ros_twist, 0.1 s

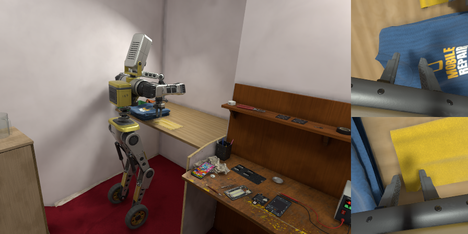R 341 68 880, 1 -4 -100, 18 -98 4, 36. L 476 220 998, -7 -20 -98, -95 31 0, 36. Base. Camera -720 -1420 1492, 61 72 -32, 77 -63 6

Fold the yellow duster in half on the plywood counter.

right_twist: {linear: {x: -0.001, y: 0.010, z: -0.005}, angular: {x: -0.04, y: -0.02, z: -0.06}}
right_gripper: {position: 0.036}
left_twist: {linear: {x: 0.000, y: 0.000, z: 0.000}, angular: {x: 0.00, y: 0.00, z: 0.00}}
left_gripper: {position: 0.036}
cmd_vel: {linear: {x: 0.000, y: 0.000}, angular: {z: 0.00}}
